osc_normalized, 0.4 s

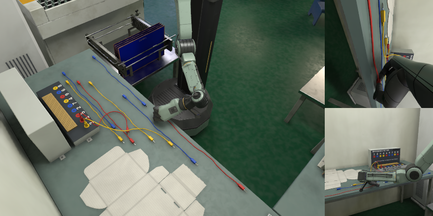R 507 311 767, 1 -79 -61, 100 1 0, 0, tips 21 43 128, 25 69 131, 8 53 80, -14 49 72. Base. Camera 999 916 1761, -41 -48 -78, -76 66 0

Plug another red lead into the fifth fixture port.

[0.000, -0.006, 0.020, 0.000, 0.000, 0.000, 1.00, 0.012, 0.048, -0.043, 0.011, -0.044, -0.045, 0.000, 0.003, -0.014, 0.000, 0.007, -0.018, 0.000, 0.000, 0.000]
